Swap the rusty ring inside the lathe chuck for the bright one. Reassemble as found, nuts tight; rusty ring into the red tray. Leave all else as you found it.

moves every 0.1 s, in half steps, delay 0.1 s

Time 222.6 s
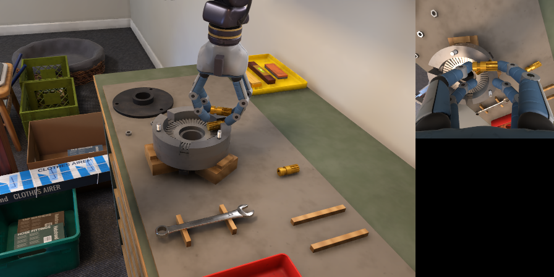C534 R504586409501600500597499474040t518473647i518529647m482522646r482477646e440490352

R401492505499548502500
R417494505500540500500
R441498504500530500500
R461502501500520502500
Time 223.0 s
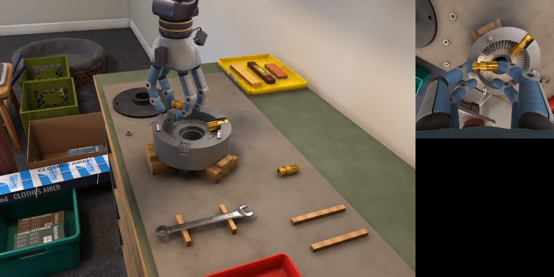C534 R484585410501600500583499444040t518473647i518529647m482522646r482477646e427483347

R480510501500510502500
R490514500
R496512501
R500504500
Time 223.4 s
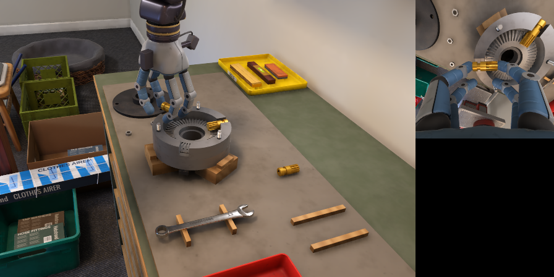C534 R480587410500600500579500438040t518473647i518529647m482522646r482477646e425482347

hold
R500500500500502500500
hold
hold
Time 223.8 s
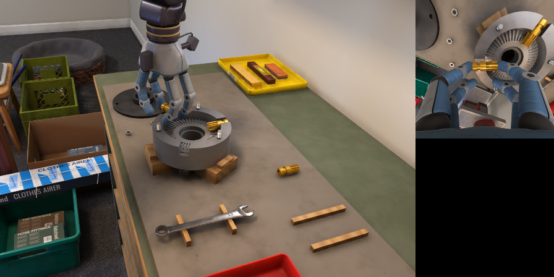C534 R480587411500600500578500438040t518473647i518529647m482522646r482477646e425482347

R502506501
R502516501500502500500
R502520501
R502520501
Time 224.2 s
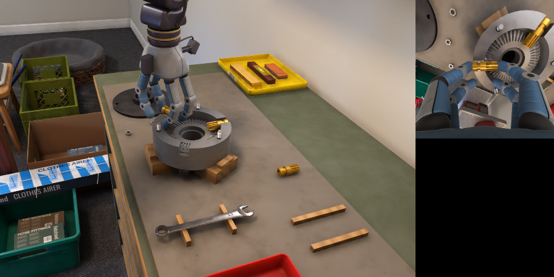C534 R480590411500600500578500437040t518473647i518529647m482522646r482477646e425483348

R500518500
R500514500
hold
hold
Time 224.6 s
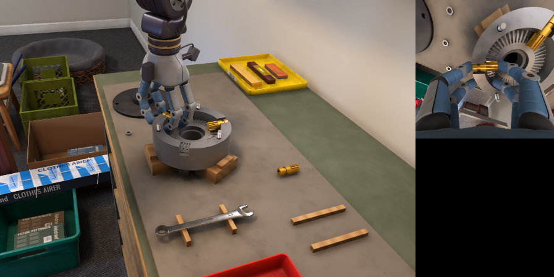C534 R480593411500600500578500437040t518473647i518529647m482522646r482477646e427483349

hold
Rt500503499i500496499
Rt500499500i500499500
R500498500500498500500i500501500m500501500r500499500
Rt500499500
R500500500t500499500i500501500m500502500r500498500
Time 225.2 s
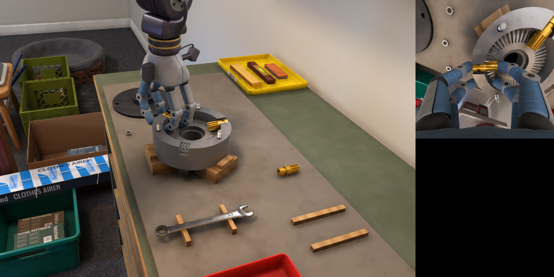C534 R480593411500600500578500437042t518471647i518530647m482522646r482477646e427483349

Rt500499500i500501500m500502500r500498500
Rt500496500i500505500m500506500r500494500
Rt500493500i500508500m500511501r500490501
Ri500506500
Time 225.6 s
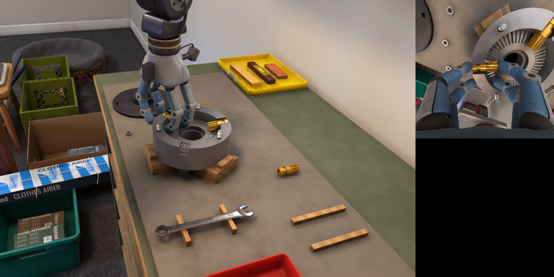C534 R480593411500600500578500438046t518470647i518531647m482525646r482474646e427483349

R500496500t500497499i500502499
R500484500i500499500m500503500r500497500
R500466500i500499500m500502500
R502446500500498500500
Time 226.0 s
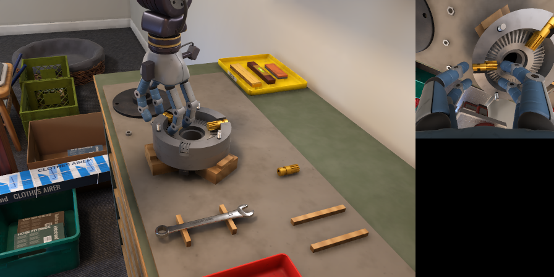C534 R480591411500600500578500438056t518464647i518536647m482534647r482466647e426483349

R508434498500496500500
R519442493500492500500
R533458490500486500500
R548476486500478500500
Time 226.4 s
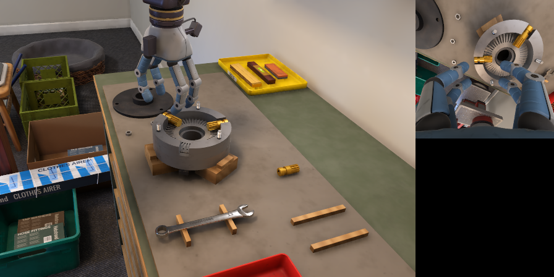C534 R482579410500600500580500440055t518464646i518536647m482535647r482465647e424481345

R565492480500470500500
R588504473500460500500
R606508469500452500500
R617510466500448500500
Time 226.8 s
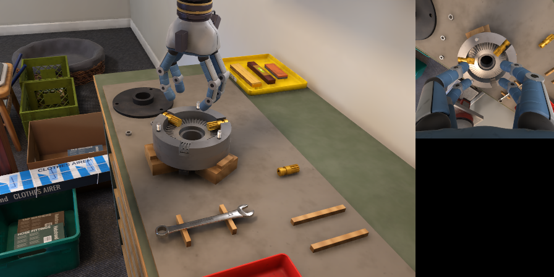C534 R496576406500600500592500460055t518464646i518536647m482535647r482465647e431484345

R619510463500446498500
R619512463500446498500
R613514465500448500500
R598522470500456500500
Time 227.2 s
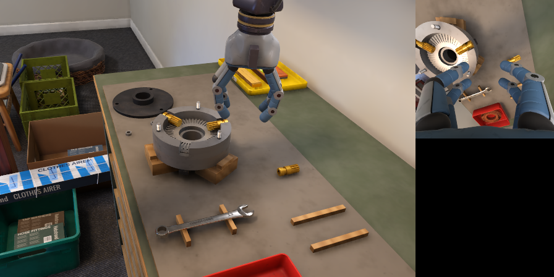C534 R522578398500600500600500499055t518464646i518536647m482535647r482465647e447492347

R579532477501462498500
R561546481501470498500
R550558484500478498500
R535572490500484498500
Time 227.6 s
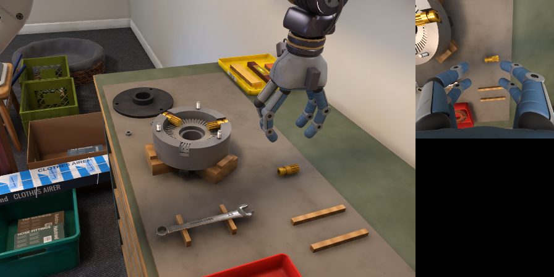C534 R540585392500600500596500528055t518464646i518536647m482535647r482465647e460502348

R521578495500490500500
R510562498500496500500
R502540500
R500518500
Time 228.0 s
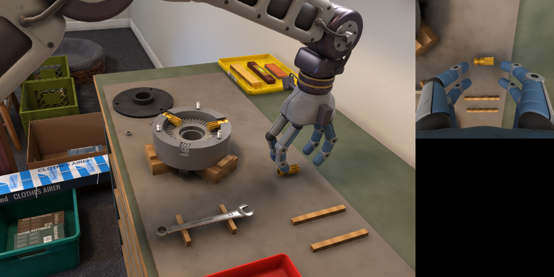C534 R546600391499600500593501536055t518464646i518536647m482535647r482465647e466510350

hold
hold
hold
hold
R497510497
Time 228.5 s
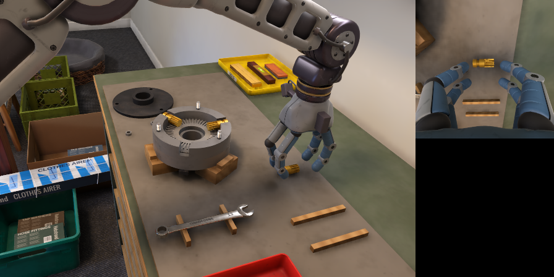C534 R546603391500600500593500536055t518464646i518536647m482535647r482465647e467510350

R496522493
R497526495
R498526499t500501500i500498500m500498500r500502500
R500516500500502500500t500505500i500494500m500495500r500505500
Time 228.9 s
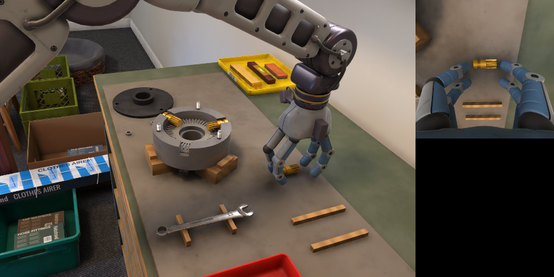C534 R545606390500600500593500536055t518464646i518536647m482535647r482465647e467510350

Rt500508500i500491500m500491500
Rt500505500i500495500m500495500r500505500
Rt500505500i500494500m500495500r500505500
Rt500501500i500499500m500496500r500505500
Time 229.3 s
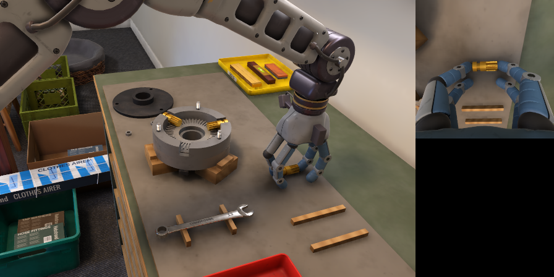C534 R545608390500600500594500535043t518471646i518529647m482529647r482469647e468511350

R500500500500498500500t500502500i500496499m500496499r500503499
Rt500503499i500494498m500495499r500504499
Rt500505499i500492498m500495499r500504499
hold
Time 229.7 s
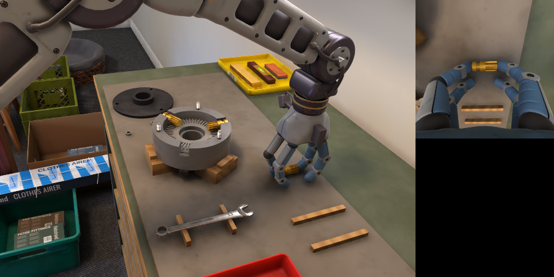C534 R545608390500600500593500536041t518471647i518528647m482525646r482474646e468511350

Ri500494499
R500498500
R500484500
R498466500
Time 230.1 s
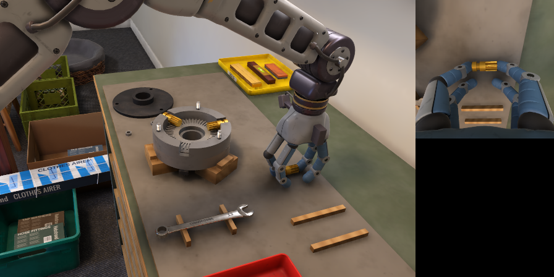C534 R545608390500600500593500536040t518472646i518528647m482521646r482477646e468511350

R492440502500496500500
R486422501500490500500
R475420500500484500500
R463432501500478500500
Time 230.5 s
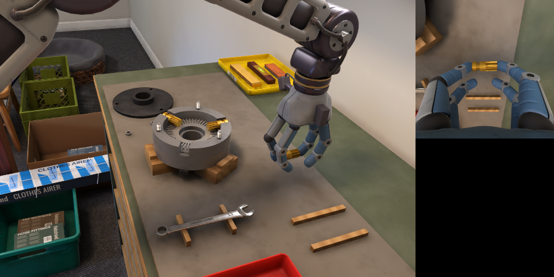C534 R544596390500600500592500539040t518472646i518528647m482521646r482477646e464506348

R447448500500468500500
R434460499500460500500
R416474502500448500500
R398484502500438502500
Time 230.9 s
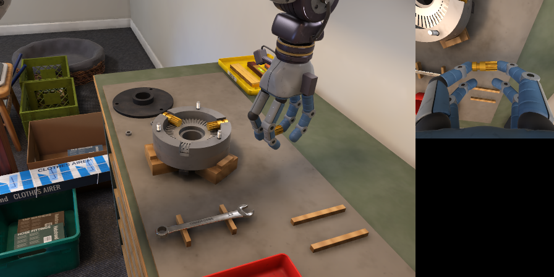C534 R533585390501600500581500559040t518472646i518528647m482521646r482477646e454496345

R389490500500432502500
R389492502500432500500
R404494502500442500500
R426496499500454502500
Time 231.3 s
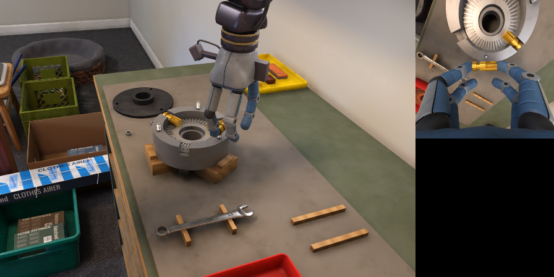C534 R509582390501600500543500590040t518472646i518528647m482521646r482477646e437485341

R451506499500468502500
R467518502500480502500
R482526500498490500500
R494526499498496500500
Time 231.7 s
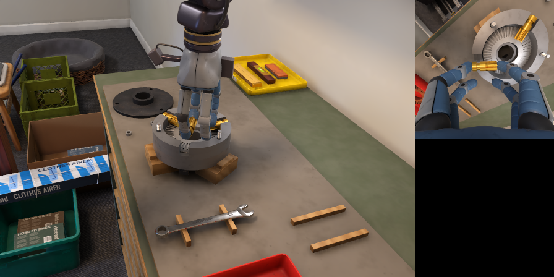C534 R497584390500600500517500598040t518472646i518528647m482521646r482477646e429481339

R498518500
hold
hold
hold
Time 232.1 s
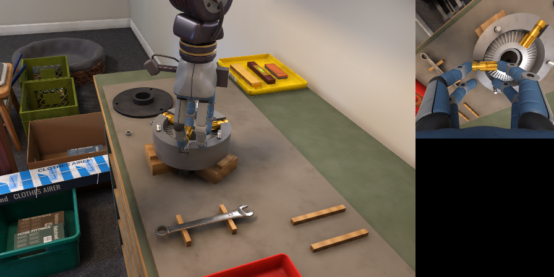C534 R496587390500600499515500599040t518472646i518528647m482521646r482477646e430481339

hold
R501508498
R501516498502498500500
R502520500
R500520500
R500518500
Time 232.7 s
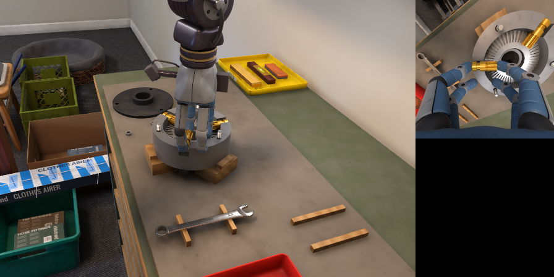C534 R496590390500600500515500599040t518472646i518528647m482521646r482477646e431482340

R500514500
hold
hold
hold
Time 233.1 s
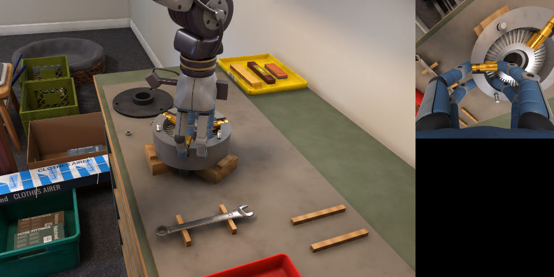C534 R496593390500600500515500599040t518472646i518528647m482521646r482477646e432482341

Rt500503499i500495499
Rt500501500i500498500
Rt500499500i500501500
Rm500501500r500499500
R500500500500498500500t500499500i500501500m500502500r500498500
Rt500499500i500501500
Rt500497500i500503500m500504500r500496500
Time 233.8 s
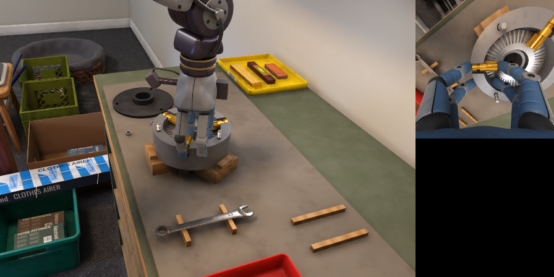C534 R496593390500600500514500599043t518470647i518530647m482522646r482476646e432482341

Rt500493500i500506500m500509500r500491500
Rt500494500m500512501r500491501
R500498500t500501500i500499500m500506501r500496501
R500486500t500499500i500501500m500505501r500496501
